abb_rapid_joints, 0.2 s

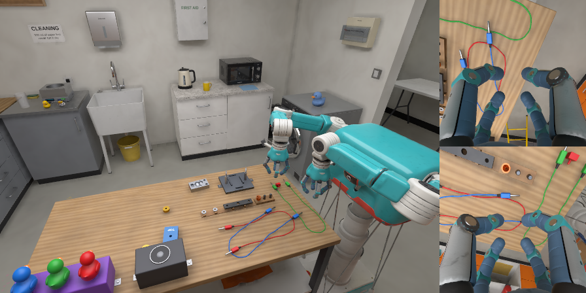R joints 101 36 -65 77 101 -104 -89, 494 -91 220, 1 0 -100, -89 45 -1, 34, tips 0 -24 123, 24 0 123, 0 24 123, -24 0 123. L joints 107 40 -71 95 -69 96 -129, 412 65 217, -1 1 -100, -88 48 1, 34, tips 0 24 123, 24 0 123, 0 -24 123, -24 0 123. Torso joints 419. Base. Camera 968 612 829, -26 -82 -51, -95 30 -1
T_ROB_R: MoveAbsJ [101.2,36.2,-65.2,76.9,101.0,-103.8,-88.8], vmax, fine, tool0;
T_ROB_R: g_MoveTo 34.4;
T_ROB_R: Set_thumb [0.0,-23.8,123.1];
T_ROB_R: Set_index [23.8,0.0,123.0];
T_ROB_R: Set_middle [0.0,24.0,123.2];
T_ROB_R: Set_ring [-23.9,0.0,123.2];
T_ROB_L: MoveAbsJ [107.0,40.3,-71.3,95.2,-68.9,96.3,-129.4], vmax, fine, tool0;
T_ROB_L: g_MoveTo 34.5;
T_ROB_L: Set_thumb [0.0,23.8,123.1];
T_ROB_L: Set_index [23.9,0.0,123.1];
T_ROB_L: Set_middle [0.0,-24.0,123.2];
T_ROB_L: Set_ring [-24.2,0.0,122.7];
Set_torso [419.3];
Set_base [0.0,0.0,0.0];

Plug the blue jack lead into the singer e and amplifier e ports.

T_ROB_R: MoveAbsJ [101.2,36.3,-65.1,77.2,101.0,-103.8,-88.7], vmax, fine, tool0;
T_ROB_L: MoveAbsJ [107.1,40.2,-71.3,95.2,-68.9,96.3,-129.3], vmax, fine, tool0;
Set_base [-0.2,0.4,-0.4];
